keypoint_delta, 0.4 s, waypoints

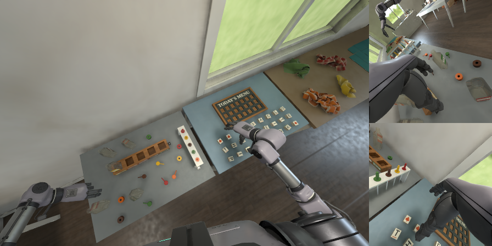R 285 698 197, 0 100 0, -60 0 80, 96, tips 15 -12 123, 26 105 124, 5 106 125, -16 106 122, -40 102 103. L -528 798 -112, -1 100 0, -100 -1 -8, 80, tips 15 1 124, 25 -94 126, 5 -94 125, -11 -40 66, -27 -38 60. Base. Camera 1789, 0 93 36, 100 0 0

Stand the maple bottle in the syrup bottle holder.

R500500500500500500500500500t500500500i500500500r500500500 L476523408507500522497498475t500499500i500500500m500501500r500500500l500500500 B500500500
